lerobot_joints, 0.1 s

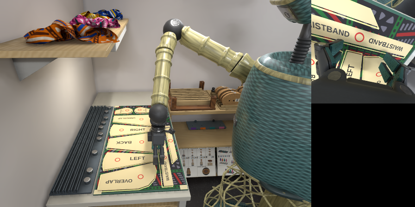R joints 116 14 50 123 -83 -45 79, 527 69 822, -2 8 -100, -31 95 8, 104. Torso joints 609. Base. Camera 373 756 1490, 21 -86 -47, -97 -24 1
{"j1.pos": 115.9, "j2.pos": 14.2, "j3.pos": 50.2, "j4.pos": 122.7, "j5.pos": -82.7, "j6.pos": -45.2, "j7.pos": 78.6, "grip.pos": 93, "t1.pos": 608.9, "forward.pos": 0.0, "left.pos": 0.0, "turn_left.pos": 0.0}

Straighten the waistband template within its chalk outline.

{"j1.pos": 116.6, "j2.pos": 10.7, "j3.pos": 48.3, "j4.pos": 125.0, "j5.pos": -85.6, "j6.pos": -46.3, "j7.pos": 84.1, "grip.pos": 93, "t1.pos": 608.0, "forward.pos": 0.0, "left.pos": 0.0, "turn_left.pos": 0.0}
